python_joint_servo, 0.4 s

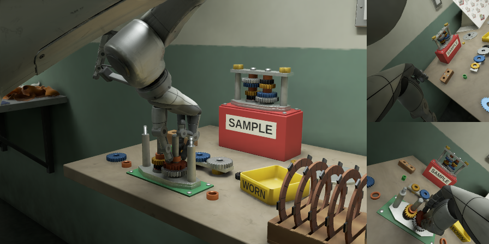R joints 117 26 -93 98 -101 60 -99, 520 155 61, 0 0 -100, 92 38 0, 16, tips 16 35 134, 25 67 135, 7 66 134, -11 45 62. L joints 18 85 20 125 84 -95 37, 501 480 189, 0 0 -100, -100 0 0, 104, tips 9 10 133, 25 -112 135, 6 -113 135, -11 -113 131. Torso joints 506. Camera 236 -559 303, 38 90 -23, 92 -39 -1
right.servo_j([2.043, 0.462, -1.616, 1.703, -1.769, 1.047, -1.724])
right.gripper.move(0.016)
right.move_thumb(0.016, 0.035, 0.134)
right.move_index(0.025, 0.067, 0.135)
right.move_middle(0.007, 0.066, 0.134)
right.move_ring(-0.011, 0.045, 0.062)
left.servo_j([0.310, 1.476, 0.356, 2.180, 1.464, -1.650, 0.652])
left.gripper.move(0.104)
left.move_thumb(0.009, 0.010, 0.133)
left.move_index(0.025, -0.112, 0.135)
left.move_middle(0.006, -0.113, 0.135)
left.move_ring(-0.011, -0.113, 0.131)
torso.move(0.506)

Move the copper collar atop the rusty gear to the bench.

right.servo_j([2.089, 0.504, -1.566, 1.672, -1.674, 1.088, -1.816])
right.gripper.move(0.000)
right.move_thumb(0.016, 0.041, 0.132)
right.move_index(0.024, 0.064, 0.134)
right.move_middle(0.007, 0.063, 0.133)
right.move_ring(-0.011, 0.046, 0.060)
